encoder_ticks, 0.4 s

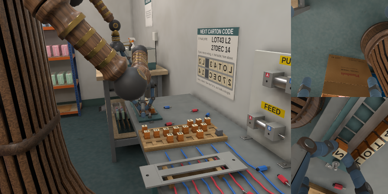R joints -4 38 -79 97 38 -102 88, 386 234 877, 0 0 -100, 100 3 0, 15, tips 0 -17 178, 116 0 177, -1 18 179, -119 0 176. L joints 107 119 -142 115 106 -34 143, 211 743 1023, 0 0 -100, 93 -38 0, 195, tips 0 110 179, 110 0 179, 0 -110 179, -110 0 179. Torso joints 475. Base. Camera 413 -862 1271, -1 96 -30, 100 -1 -5
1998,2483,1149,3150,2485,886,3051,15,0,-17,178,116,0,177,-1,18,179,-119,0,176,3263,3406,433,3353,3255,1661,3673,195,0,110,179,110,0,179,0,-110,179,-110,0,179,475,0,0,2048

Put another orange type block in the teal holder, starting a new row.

1998,2477,1144,3138,2479,898,3041,0,0,-5,172,116,0,177,1,-1,168,-119,0,176,3263,3406,433,3353,3255,1661,3673,195,0,110,179,110,0,179,0,-110,179,-110,0,179,475,0,0,2048
